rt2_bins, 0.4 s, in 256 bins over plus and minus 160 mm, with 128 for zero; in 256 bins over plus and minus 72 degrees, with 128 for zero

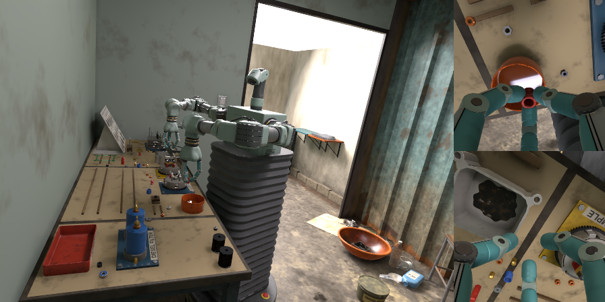R 256 -454 133, 0 0 -100, 36 93 0, 30, tips 0 -23 147, 20 11 147, -20 11 147. L 436 64 130, 1 0 -100, -8 -100 0, 11, tips 0 13 146, 12 -7 146, -12 -7 146. Base. Camera 1049 1010 550, -63 -74 -24, -77 62 13

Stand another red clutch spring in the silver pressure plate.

0 128 128 128 128 128 128 201 128 128 128 128 128 128 128 128 128 128 128 128 128 128 128 255 128 128 128 128 128 128 128 128 128 98 47 128
